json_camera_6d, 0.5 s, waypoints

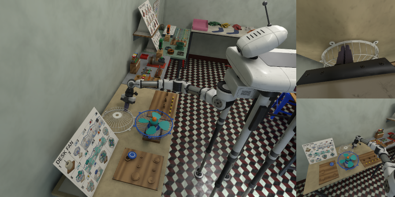R -180 92 1551, -23 93 28, 88 32 -34, 2. Base. Camera 1044, 5 -79 -61
{"arm": {"position": [-0.180, 0.092, 1.551], "rotation": [0.403, -0.167, 0.900, 0.885, 0.322, -0.336], "gripper": 0.002}, "base": [0.000, 0.000, 0.000]}

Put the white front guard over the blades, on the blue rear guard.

{"arm": {"position": [-0.154, -0.027, 1.469], "rotation": [0.400, -0.167, 0.901, 0.886, 0.324, -0.333], "gripper": 0.000}, "base": [0.000, 0.000, 0.000]}
